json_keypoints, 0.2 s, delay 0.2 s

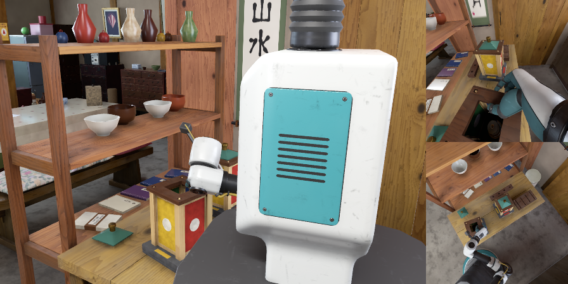R 336 -474 214, 60 -25 -76, -41 -91 -3, 22, tips 16 19 125, 16 68 126, 7 45 63, -10 43 56, -22 42 51. Base. Camera -52 510 640, 31 -91 -27, -95 -33 1
{"arm": {"points": [264.1, -444.7, 305.6, 344.8, -455.1, 215.0, 327.5, -493.1, 213.6], "thumb": [16.1, 19.4, 124.8], "index": [15.7, 67.6, 125.7], "middle": [6.8, 44.5, 62.7], "ring": [-9.9, 43.1, 55.9], "little": [-21.5, 41.8, 50.6]}, "base": [0.0, 0.0, 0.000]}

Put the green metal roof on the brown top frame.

{"arm": {"points": [264.4, -445.0, 326.4, 348.4, -448.2, 236.1, 324.6, -500.6, 234.2], "thumb": [15.0, 11.3, 124.7], "index": [15.2, 82.7, 125.2], "middle": [5.8, 44.0, 70.8], "ring": [-9.9, 41.0, 60.0], "little": [-21.6, 40.3, 55.2]}, "base": [0.0, -0.1, 0.000]}
